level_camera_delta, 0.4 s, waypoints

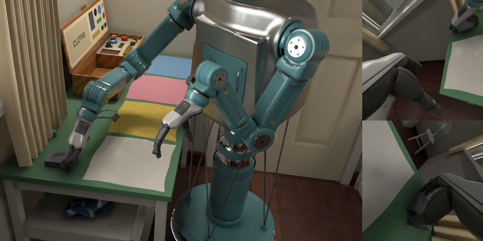R -291 753 968, -38 93 4, -9 0 -100, 72, tips 15 4 125, 21 90 125, 4 90 125. L 24 614 884, 0 100 0, 78 0 63, 96, tips 15 12 123, 21 -106 124, 4 -106 125. Base. Camera 1493, 4 52 86, 100 -7 0

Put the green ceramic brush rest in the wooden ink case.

R500500500500500500492t500504500i500495500m500495500 L500500500500500500500 B500500500
